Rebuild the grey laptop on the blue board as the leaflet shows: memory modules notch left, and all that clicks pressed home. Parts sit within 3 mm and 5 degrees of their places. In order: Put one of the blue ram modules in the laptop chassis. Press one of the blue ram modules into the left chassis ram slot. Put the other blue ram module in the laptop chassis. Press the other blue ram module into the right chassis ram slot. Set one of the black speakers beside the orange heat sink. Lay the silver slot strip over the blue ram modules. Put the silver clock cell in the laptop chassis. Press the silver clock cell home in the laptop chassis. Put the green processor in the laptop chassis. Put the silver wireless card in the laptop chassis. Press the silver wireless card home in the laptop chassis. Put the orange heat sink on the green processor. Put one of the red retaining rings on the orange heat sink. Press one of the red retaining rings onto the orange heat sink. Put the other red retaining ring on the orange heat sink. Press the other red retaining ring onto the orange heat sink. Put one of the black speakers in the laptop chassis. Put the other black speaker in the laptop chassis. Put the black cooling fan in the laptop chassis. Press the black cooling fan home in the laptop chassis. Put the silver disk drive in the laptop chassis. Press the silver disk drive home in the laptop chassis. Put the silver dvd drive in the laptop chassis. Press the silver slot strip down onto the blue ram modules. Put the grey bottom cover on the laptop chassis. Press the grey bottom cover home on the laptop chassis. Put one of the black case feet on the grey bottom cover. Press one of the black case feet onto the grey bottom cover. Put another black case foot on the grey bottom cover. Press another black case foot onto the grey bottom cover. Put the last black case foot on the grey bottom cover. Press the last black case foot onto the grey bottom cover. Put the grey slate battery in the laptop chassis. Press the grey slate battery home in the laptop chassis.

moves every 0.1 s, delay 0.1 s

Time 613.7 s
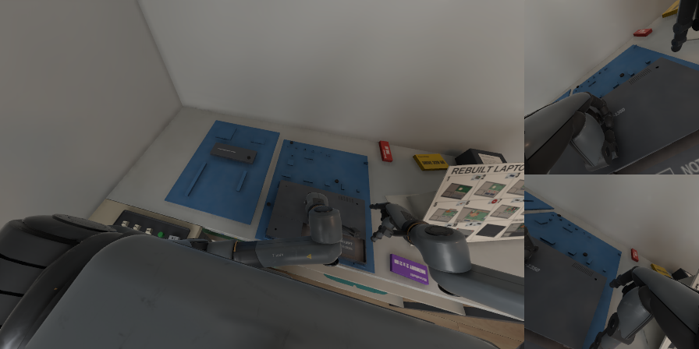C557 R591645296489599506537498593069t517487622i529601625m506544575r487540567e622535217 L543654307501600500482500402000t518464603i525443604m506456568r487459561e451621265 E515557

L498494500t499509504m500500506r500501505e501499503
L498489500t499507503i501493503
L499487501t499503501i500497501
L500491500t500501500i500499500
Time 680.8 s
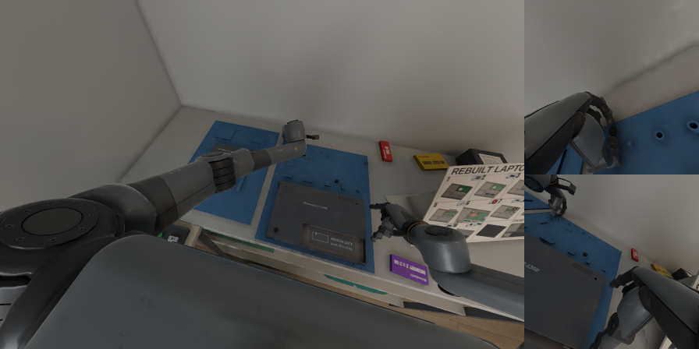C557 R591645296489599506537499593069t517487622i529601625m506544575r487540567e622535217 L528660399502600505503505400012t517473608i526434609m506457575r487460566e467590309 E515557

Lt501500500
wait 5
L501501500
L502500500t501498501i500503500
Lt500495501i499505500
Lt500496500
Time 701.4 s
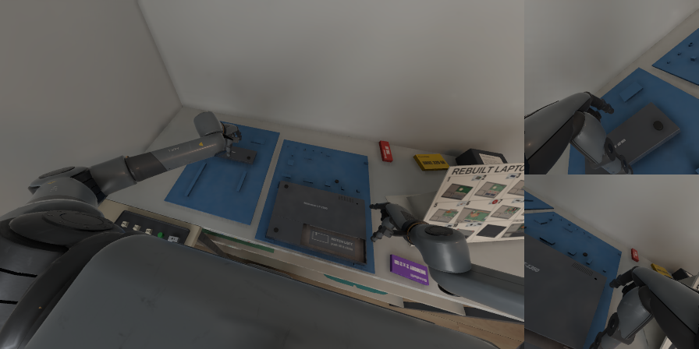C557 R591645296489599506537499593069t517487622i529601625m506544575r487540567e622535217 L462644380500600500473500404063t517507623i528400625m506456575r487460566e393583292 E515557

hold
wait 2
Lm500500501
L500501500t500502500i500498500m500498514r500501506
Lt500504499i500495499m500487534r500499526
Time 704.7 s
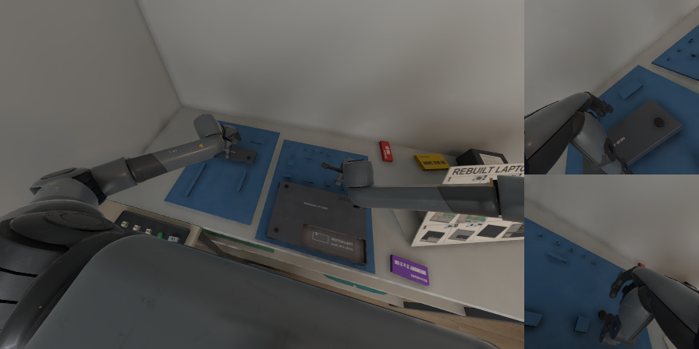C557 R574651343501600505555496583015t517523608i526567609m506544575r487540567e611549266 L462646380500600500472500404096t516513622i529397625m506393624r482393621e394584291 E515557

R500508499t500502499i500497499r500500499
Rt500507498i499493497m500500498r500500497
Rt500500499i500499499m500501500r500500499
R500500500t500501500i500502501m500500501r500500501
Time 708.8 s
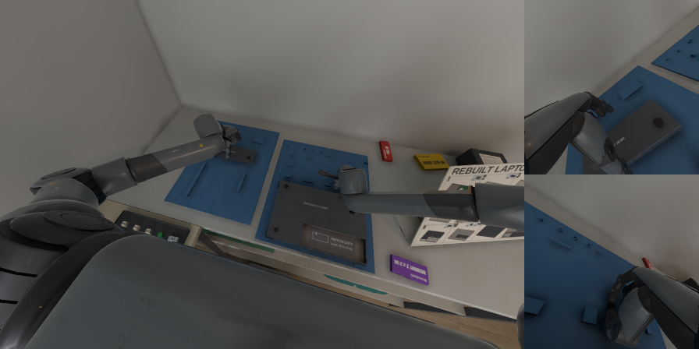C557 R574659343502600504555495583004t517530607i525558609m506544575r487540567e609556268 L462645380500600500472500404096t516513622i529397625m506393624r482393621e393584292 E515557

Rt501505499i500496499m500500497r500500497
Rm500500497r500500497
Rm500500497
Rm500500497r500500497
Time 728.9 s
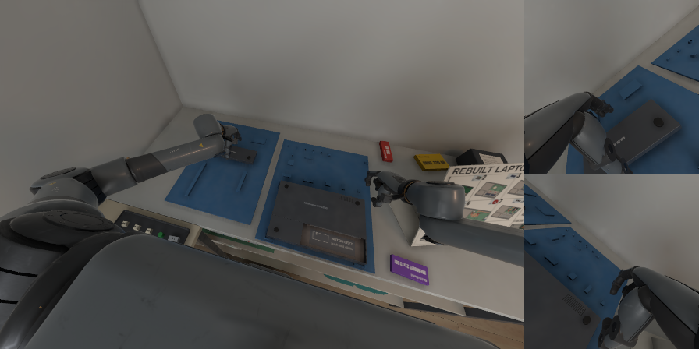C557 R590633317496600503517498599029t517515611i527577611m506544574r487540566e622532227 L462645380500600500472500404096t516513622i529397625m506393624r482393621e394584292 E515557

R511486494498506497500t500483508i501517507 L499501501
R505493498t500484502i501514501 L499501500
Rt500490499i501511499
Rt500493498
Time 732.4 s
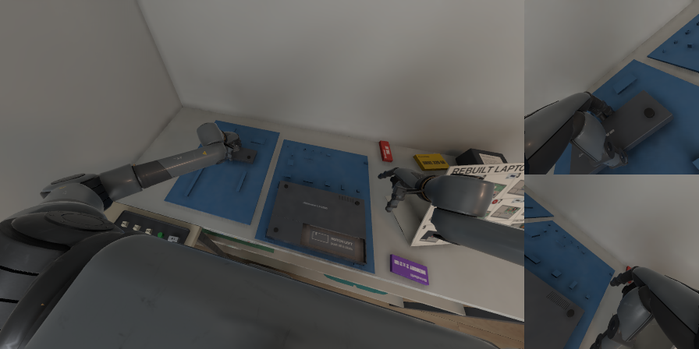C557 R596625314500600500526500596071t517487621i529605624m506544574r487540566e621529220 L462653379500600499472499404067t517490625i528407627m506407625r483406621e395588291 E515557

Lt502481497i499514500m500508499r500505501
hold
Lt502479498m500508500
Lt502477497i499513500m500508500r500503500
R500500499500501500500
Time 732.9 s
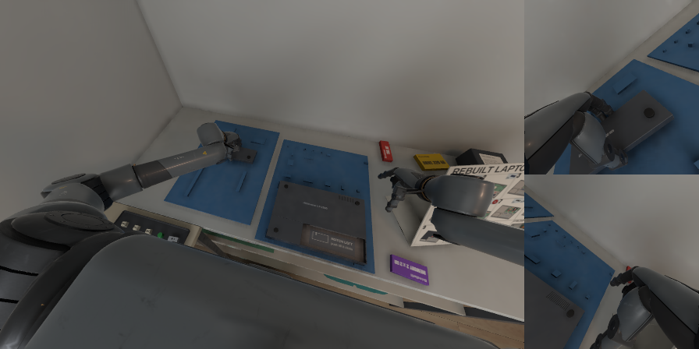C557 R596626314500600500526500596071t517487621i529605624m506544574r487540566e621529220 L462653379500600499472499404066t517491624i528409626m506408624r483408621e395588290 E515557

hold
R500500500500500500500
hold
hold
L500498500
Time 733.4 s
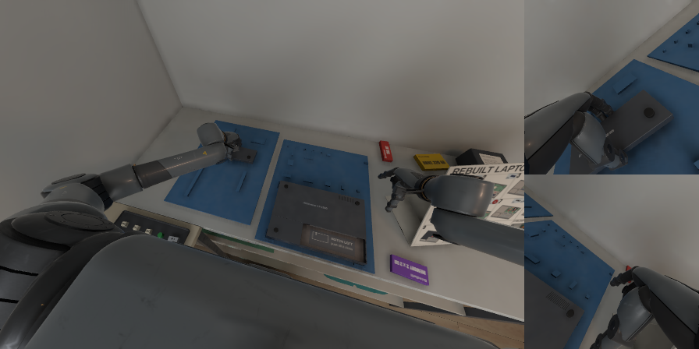C557 R596626314500600500527500596071t517487621i529605624m506544574r487540566e621529220 L462653379500600499472499404066t517491624i528409626m506408624r483408621e395588290 E515557

hold
hold
L500498499
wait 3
L500498500
L500493500
L500489500
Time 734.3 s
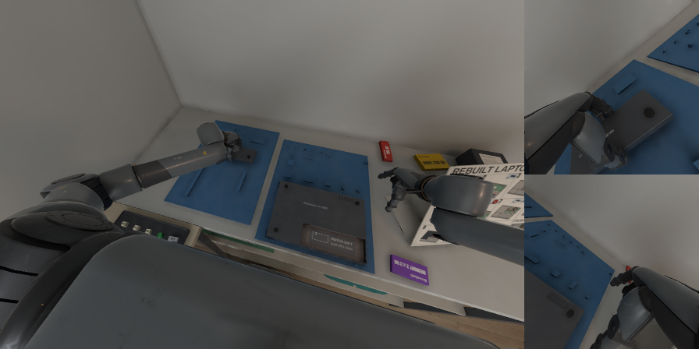C557 R596626314500600500527500596071t517487621i529605624m506544574r487540566e621529220 L462653379500600499472499404066t517491624i528409626m506408624r483408621e395587290 E515557

R500499499 L500487500
L500486499
L500490499
hold
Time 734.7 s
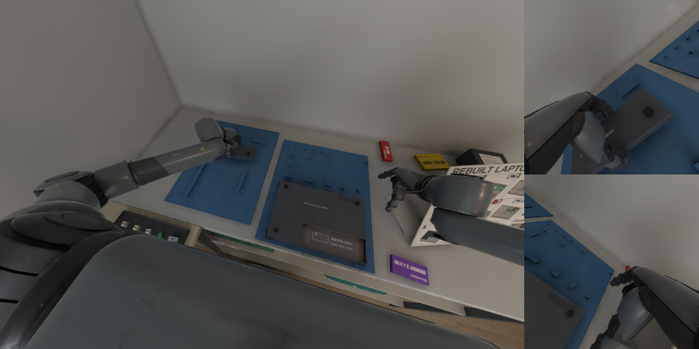C557 R596625314500600500527500596071t517487621i529605624m506544574r487540566e621529220 L462648379500600500472500404066t517491624i528409626m506408624r483408621e394585291 E515557

hold
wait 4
L500499500
hold
hold
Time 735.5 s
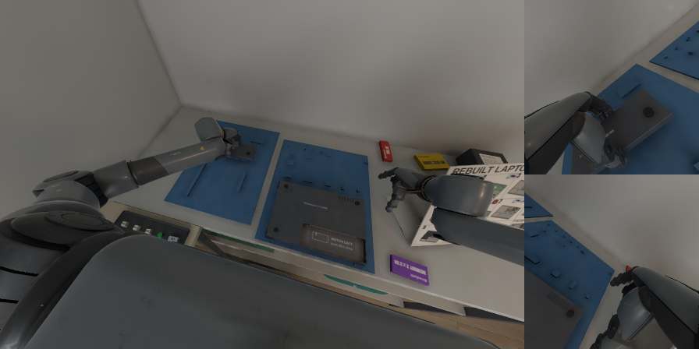C557 R596625314500600500527500596071t517487621i529605624m506544574r487540566e621529220 L462648379500600499472499404066t517491624i528409626m506408624r483408621e394585291 E515557

Lt503477497i499514500r500502500
hold
hold
hold
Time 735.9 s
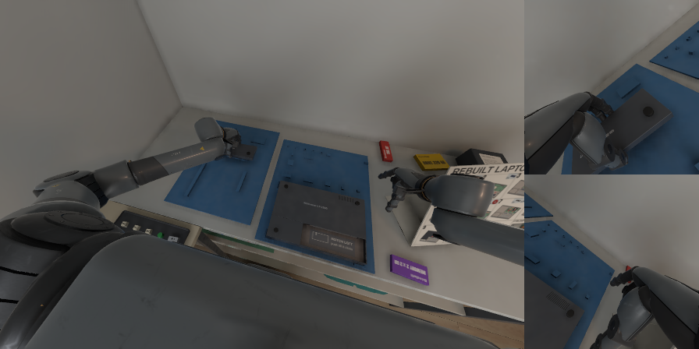C557 R596625314500600500527500596071t517487621i529605624m506544574r487540566e621529220 L462648379500600499472499404066t517491624i528409626m506409624r483408621e394585291 E515557

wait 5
L500490499
L502481497
L511477488
L520480478
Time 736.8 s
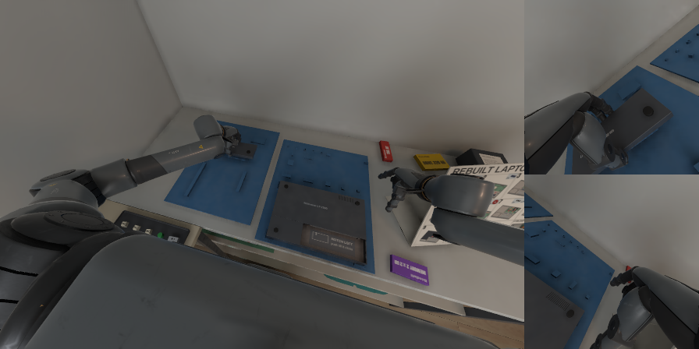C557 R596625314500600500527500596071t517487621i529605624m506544574r487540566e621529220 L462644378500600499472500404066t518491624i528409626m506409624r483408621e393584291 E515557

L528488469499500501500e502502500
L534495463e506508500
L536498461499500500500e509514499
L535499461498500500500e512516500
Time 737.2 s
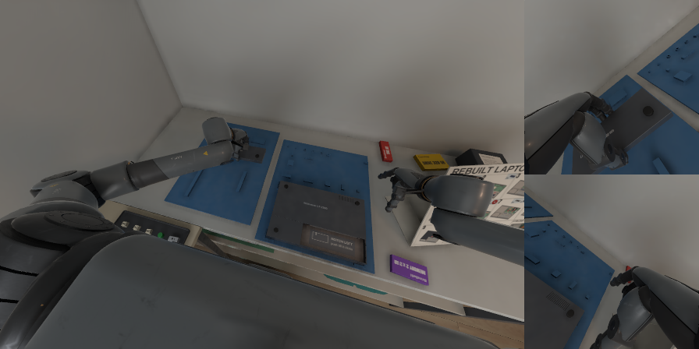C557 R596626314500600500527500596071t517487621i529605624m506544574r487540566e621529220 L474639366499600499473499404066t518491624i528409626m506409624r483408621e394586290 E515557

L535499461e514516501
L536499461499501500500t501477497i499514500
L536499461498501500500
L535498462
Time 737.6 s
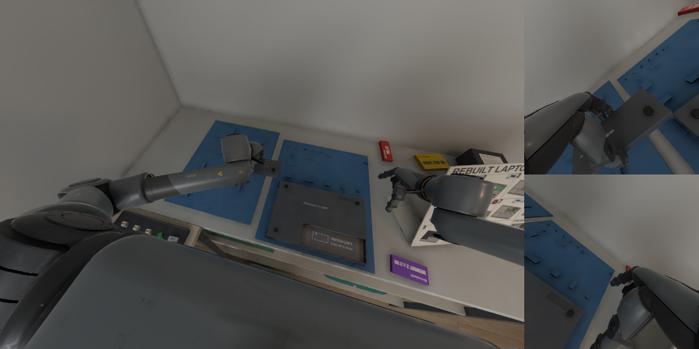C557 R596625314500600500527500596071t517487621i529605624m506544574r487540566e621529220 L490639349499600497472497404066t518491624i528409626m506409624r483408621e400593290 E515557

L535499462499500500500
L536499461499500500500e528517503
L536498461498500500500e530516503
L535499461e532516501
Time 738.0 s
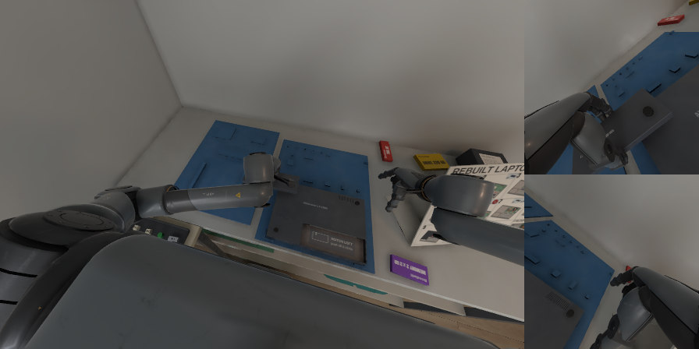C557 R596625314500600500527500596071t517487621i529605624m506544574r487540566e621529220 L506639332499600495472495404066t517491624i528409626m506409624r483408621e411601291 E515557

L535499461e534516499
L535499462499500500500e536515498
L535499461498500500500e538513497
L535499461498501500500e539511495
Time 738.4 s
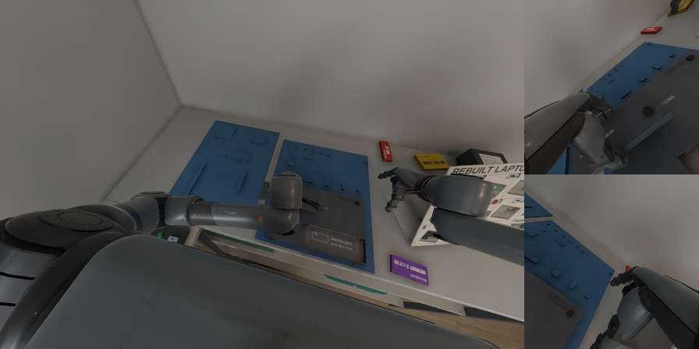C557 R596626314500600500527500596071t517487621i529605624m506544574r487540566e621529220 L521639315499600494473494404066t517491624i528409626m506409624r483408621e426608291 E515557

L535499462e540509493
L535499462498500500500e540508491
L535498461e541506489
L535499461e540503487
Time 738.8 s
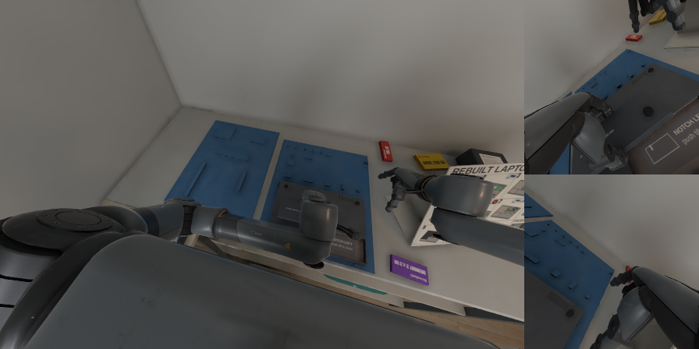C557 R596625314500600500527500596071t517487621i529605624m506544574r487540566e621529220 L537639298498600491472491404066t517491624i528409626m506409624r483408621e444613288 E515557

L533500464499500500500e537501486
L528501469e531500487
L518506480499501499500
L508510491
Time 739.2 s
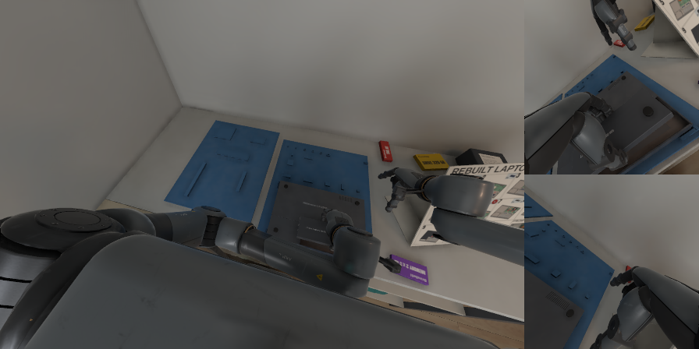C557 R596626314500600500527500596071t517487621i529605624m506544574r487540566e621529220 L551640282498600490473490404066t517491624i528409626m506409624r483408621e460614282 E515557

L502508497
hold
hold
hold
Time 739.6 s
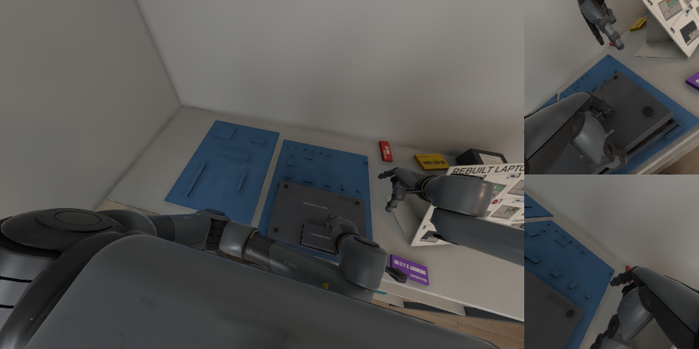C557 R596625314500600500527500596071t517487621i529605624m506544574r487540566e621529220 L554644280499599490472490405066t517491624i528409626m506409624r483408621e462614280 E515557

hold
hold
Lt501477497i500515500r499501499
hold
hold
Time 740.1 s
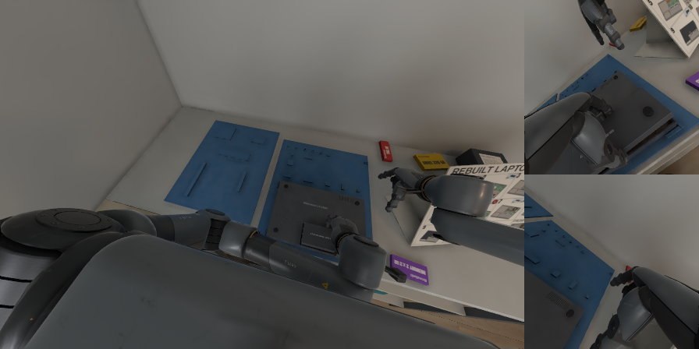C557 R596626314500600500527500596071t517487621i529605624m506544574r487540566e621529220 L554644280499599490472490405066t517491624i528409626m506409624r483408621e461614281 E515557

Li500514500r499503500
hold
hold
L500498500500499500500
hold
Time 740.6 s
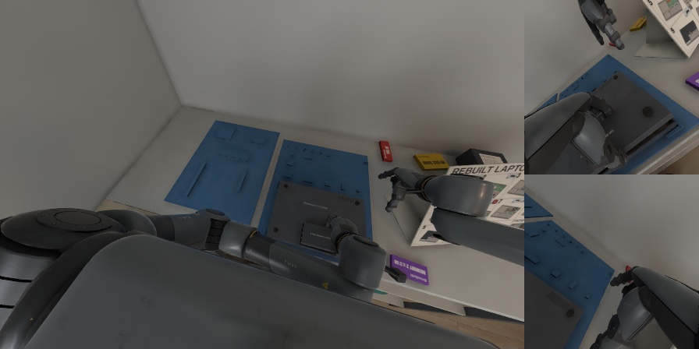C557 R596626314500600500527500596071t517487621i529605624m506544574r487540566e621529220 L554644280499599490472490405066t516491624i528409625m506409624r483408620e461614281 E515557

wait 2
Li500514500r499503500
Li500515500r499503500
Li500515500r499503500
Lt502477498i500514501r499503500
Li500514500r499503500
Li500514500r499503500
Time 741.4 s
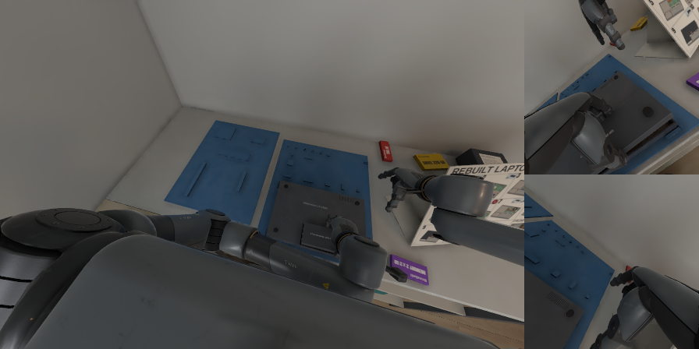C557 R596626314500600500527500596071t517487621i529605624m506544574r487540566e621529220 L554643280499599490473490404066t516491624i528409625m506409625r483408620e462614280 E515557

Li500515500r499503500
Lt503476497i500514500r499503500
hold
hold
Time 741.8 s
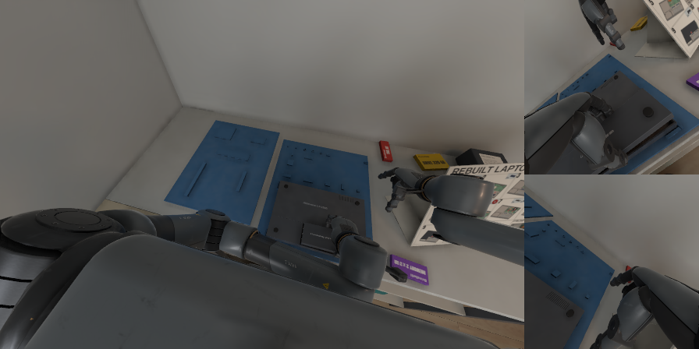C557 R596626314500600500527500596071t517487621i529605624m506544574r487540566e621529220 L554643280499599490473490404066t516491624i528410625m506409625r483409620e462614280 E515557

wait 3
Li500515500r499503500
Li500515500r499503500
Li500515500r499503500
Li500515500r499503500
Lt501476497i500515500r499503500
Li500515500r499503500
Li500515500r499503500
Li500514500r499504500
Li500514500r499504500
Li500514500r499503500
Li500514500r499503500
Li500514500r499503500
Li500515500r499503500
Li500515500r499503500
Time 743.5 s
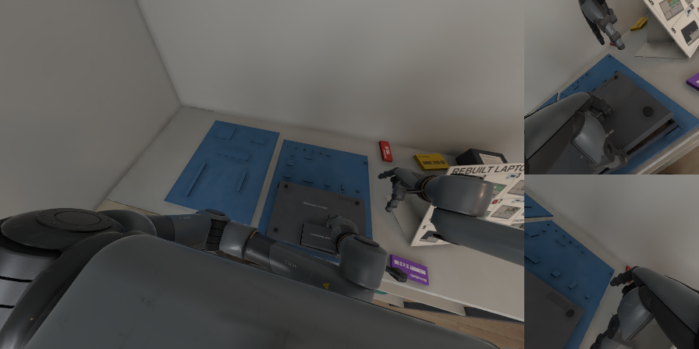C557 R596626314500600500527500596071t517487621i529605624m506544574r487540566e621529220 L554643280499599490473490404066t517491624i528409625m506409624r483409620e462614280 E515557

Li500514500r499503500
Li500514500m500507499r499503500
Li500514500r499503500
Li500514500r499504500
Li500515500r499504500
Li500515500r499503500
Li500514500r499503500
Li500514500r499503500
Li500514500r499503500
Li500514501r499503500
Li500515501r499504500
Li500515500r499504500
Li500515500r499504500
Li500515500r499503500
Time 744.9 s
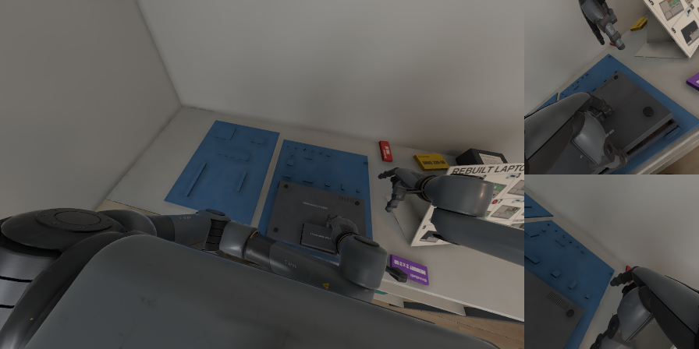C557 R596626314500600500527500596071t517487621i529605624m506544574r487540566e621529220 L554643280499599490473490404066t517491624i528409626m506409624r483409620e462614280 E515557

Li500514500r499503500
Li500514500r499503500
Li500514500r499503500
Li500515500r499504500
Li500515500r499504500
Li500515500r499503500
Li500514500r499503500
Li500514500r499503500
Li500514500r499503500
Li500515500r499503500
Li500515500r499504500
Li500514500r499504500
Li500514500r499503500
Li500514500r499503500
Li500514500r499503500
Li500515500r499503500
Li500515500r499503500
Li500514500r499504500
Li500514500r499504500
Li500514500r499503500
Li500514500r499503500
Li500514500r499503500
Li500514500r499503500
Li500514500r499503500
Li500514500r499504500
Li500514500r499504500
L500500500500501501500i500514500r499503500
L501503500500501502500i500514500r499503500
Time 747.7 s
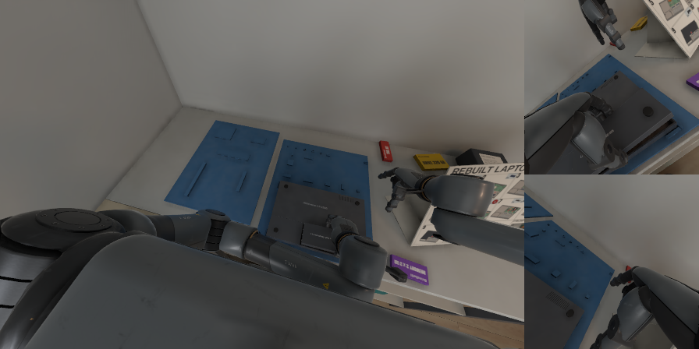C557 R596626314500600500527500596071t517487621i529605624m506544574r487540566e621529220 L554643280499599490472490404066t517491624i528409625m506409624r483409620e462614280 E515557

L501506500499501502500i500514500r499503500
L501506500i500514500r499503500
L500504501i500514500r499503500
L498502502i500514500r499503500
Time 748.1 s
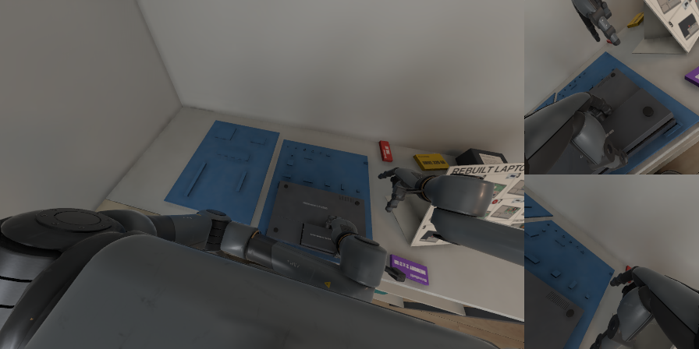C557 R596626314500600500527500596071t517487621i529605624m506544574r487540566e621529220 L554646280496599488471488405066t517491624i528409625m506409624r483409620e462614280 E515557

L497500503i500514500r499504500
L498498504i500514500r499504500
L498498503501500500500i500514500r499503500
L498500501503500500500i500515500r499503500
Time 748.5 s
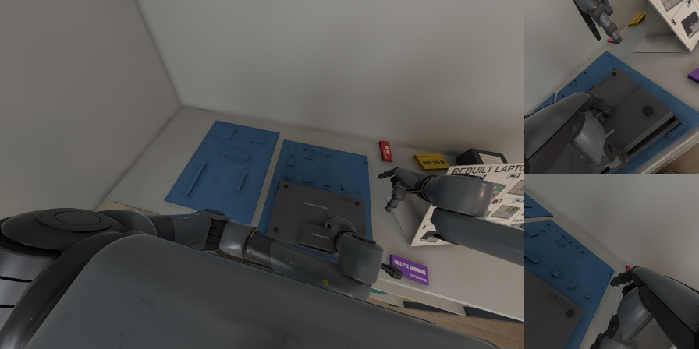C557 R596626314500600500527500596071t517487621i529605624m506544574r487540566e621529220 L554647281496599489471488405066t518491624i528409625m506409624r483409620e461614281 E515557

L498501500505500500500i500514500r499503500
L498501499506500500500i500514500r499503500
L498501499507500500500i500514500r499503500
L498502498507500500500i500515500r499503500
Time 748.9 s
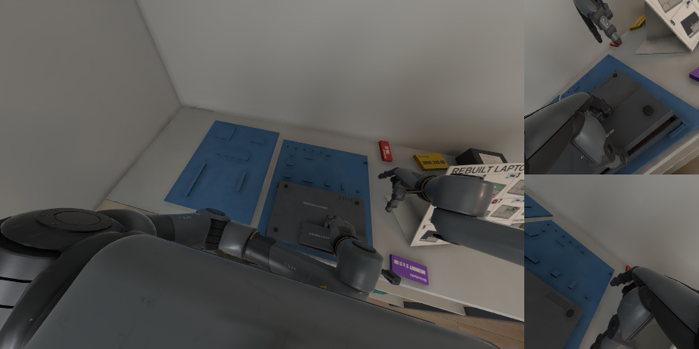C557 R596626314500600500527500596071t517487621i529605624m506544574r487540566e621529220 L553647281497600496471495404066t518491624i528409625m506409624r483409620e461614281 E515557

L498501498506499500500t500477497i500515500r499503500
L498501498506500500500i500515500r499503501
L498501499505500500500i500515500r499503501
L498500500503500500500t499477497i500515500r499503500
